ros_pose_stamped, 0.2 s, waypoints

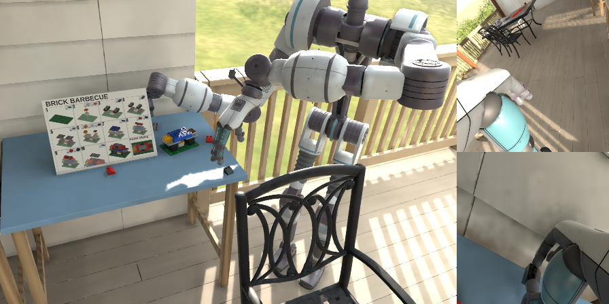R 263 -851 821, -3 -5 -100, -60 -80 6, 13, tips 25 34 133, 27 80 136, 8 54 80. L 682 -127 1126, 0 0 -100, -100 0 0, 119, tips 21 13 152, 30 -130 154, 6 -130 154. Base. Camera 1585 393 1803, -72 -42 -56, -54 84 7
right_pose: {position: {x: 0.2629, y: -0.8508, z: 0.8214}, orientation: {x: 0.948, y: -0.318, z: -0.008, w: 0.029}}
right_gripper: {position: 0.0126}
right_thumb: {thumb_x: 0.0247, thumb_y: 0.0339, thumb_z: 0.1334}
right_index: {index_x: 0.0271, index_y: 0.0797, index_z: 0.1357}
right_middle: {middle_x: 0.0085, middle_y: 0.0540, middle_z: 0.0802}
left_pose: {position: {x: 0.6821, y: -0.1269, z: 1.1263}, orientation: {x: -0.707, y: 0.707, z: 0.000, w: 0.000}}
left_gripper: {position: 0.1190}
left_thumb: {thumb_x: 0.0214, thumb_y: 0.0135, thumb_z: 0.1519}
left_index: {index_x: 0.0299, index_y: -0.1296, index_z: 0.1536}
left_middle: {middle_x: 0.0058, middle_y: -0.1301, middle_z: 0.1545}
base: {forward: 0.0000, left: 0.0000, turn_left: 0.000}

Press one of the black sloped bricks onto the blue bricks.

right_pose: {position: {x: 0.2601, y: -0.8432, z: 0.8544}, orientation: {x: 0.973, y: -0.230, z: 0.031, w: 0.013}}
right_gripper: {position: 0.0000}
right_thumb: {thumb_x: 0.0256, thumb_y: 0.0464, thumb_z: 0.1277}
right_index: {index_x: 0.0291, index_y: 0.0651, index_z: 0.1292}
right_middle: {middle_x: 0.0084, middle_y: 0.0562, middle_z: 0.0789}
left_pose: {position: {x: 0.6820, y: -0.1267, z: 1.1266}, orientation: {x: -0.707, y: 0.707, z: 0.000, w: 0.000}}
base: {forward: -0.0001, left: -0.0001, turn_left: -0.001}
